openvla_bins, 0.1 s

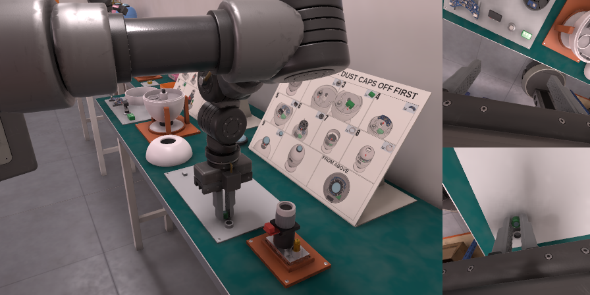R 7 137 789, 3 90 44, 89 -22 40, 14. L -373 -305 1221, 2 90 44, 63 33 -70, 110. Camera 1315, -2 -90 -45

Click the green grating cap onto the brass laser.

132 117 118 128 128 128 1 128 128 128 128 128 128 255
